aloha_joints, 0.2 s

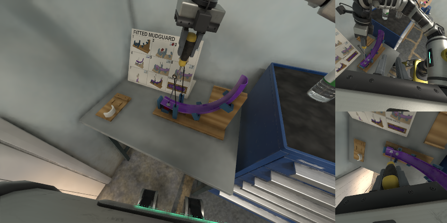R joints 104 11 -85 69 -76 90 -136, 507 15 1087, 6 21 -98, 27 -94 -18, 29. L joints -14 122 45 107 -13 69 -46, 343 144 1260, 5 -78 -63, -99 -11 6, 25. Torso joints 397. Base. Head 9 51. Camera 115 12 1264, 62 10 -78, 16 -99 0
[-0.248, 2.131, 0.778, 1.870, -0.224, 1.196, -0.811, 0.23, 1.822, 0.193, -1.480, 1.203, -1.334, 1.576, -2.366, 0.27, 0.397, 0.000, 0.000, 0.000, 0.159, 0.892]

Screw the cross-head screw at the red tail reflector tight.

[-0.248, 2.131, 0.778, 1.870, -0.224, 1.196, -0.811, 0.23, 1.821, 0.196, -1.481, 1.208, -1.333, 1.574, -2.360, 0.18, 0.397, 0.000, 0.000, 0.000, 0.160, 0.892]
